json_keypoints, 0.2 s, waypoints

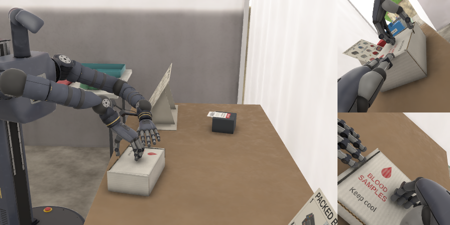R 617 -103 877, -8 -2 -100, 95 31 -8, 60, tips 15 9 125, 21 84 125, 4 84 125, -13 85 122, -28 87 109. L 595 90 813, 22 -34 -91, -49 77 -40, 26, tips 56 -104 74, 27 -140 101, 5 -150 105, -18 -145 97, -40 -123 85. Base. Camera 1279 -1286 1516, -36 87 -33, 92 39 1
{"right": {"points": [626.7, -101.2, 996.5, 579.5, -115.7, 880.1, 655.3, -91.2, 873.8], "thumb": [14.9, 9.2, 124.6], "index": [21.1, 83.9, 125.5], "middle": [3.9, 84.5, 125.0], "ring": [-12.6, 84.6, 121.8], "little": [-27.6, 87.1, 109.1]}, "left": {"points": [568.8, 131.0, 923.2, 583.5, 107.9, 804.1, 606.0, 72.0, 822.9], "thumb": [55.7, -103.8, 74.5], "index": [26.6, -140.2, 100.8], "middle": [5.4, -150.2, 105.3], "ring": [-17.8, -144.8, 97.1], "little": [-40.3, -122.9, 84.8]}, "base": [0.0, 0.0, 0.000]}

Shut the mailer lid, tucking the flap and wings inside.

{"right": {"points": [628.8, -100.9, 995.3, 580.1, -115.8, 879.3, 657.0, -91.1, 872.2], "thumb": [14.6, 9.4, 124.5], "index": [21.2, 86.3, 125.5], "middle": [4.3, 84.1, 125.8], "ring": [-12.5, 84.8, 121.9], "little": [-27.5, 87.1, 109.1]}, "left": {"points": [570.3, 129.8, 920.2, 584.2, 107.6, 801.2, 605.2, 74.1, 817.6], "thumb": [56.0, -104.2, 74.7], "index": [25.6, -137.4, 103.6], "middle": [6.8, -144.9, 110.8], "ring": [-18.1, -144.3, 98.3], "little": [-40.0, -123.5, 84.0]}}
